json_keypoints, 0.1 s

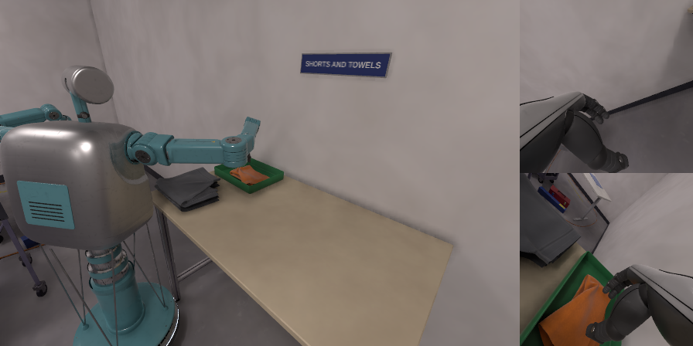R 482 -504 986, 12 -15 -98, 76 65 0, 59, tips 15 10 124, 21 83 125, 4 84 125. L 464 403 1012, 9 -1 -100, -99 12 -9, 68, tips 15 -5 124, 21 -88 125, 4 -88 125. Base. Camera -651 -742 1438, 90 13 -42, 15 -99 2
{"right": {"points": [467.7, -486.6, 1103.9, 452.3, -529.7, 986.2, 512.0, -478.7, 985.9], "thumb": [15.1, 9.9, 124.5], "index": [20.9, 83.4, 125.4], "middle": [4.0, 83.6, 125.4]}, "left": {"points": [453.7, 403.3, 1131.5, 420.8, 407.9, 1008.1, 507.5, 397.3, 1015.8], "thumb": [15.0, -5.4, 124.2], "index": [21.0, -88.1, 125.1], "middle": [3.8, -88.1, 124.9]}, "base": [0.0, 0.0, 0.000]}

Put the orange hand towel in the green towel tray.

{"right": {"points": [469.4, -492.3, 1100.9, 450.0, -532.0, 982.9, 514.4, -489.4, 983.2], "thumb": [15.0, 10.6, 124.5], "index": [20.9, 83.1, 125.4], "middle": [4.0, 83.4, 125.3]}, "left": {"points": [453.7, 403.3, 1131.4, 421.1, 407.9, 1008.1, 507.3, 397.3, 1015.7], "thumb": [15.1, -5.8, 124.2], "index": [21.1, -87.8, 125.1], "middle": [3.8, -87.9, 124.9]}, "base": [0.0, 0.1, 0.000]}
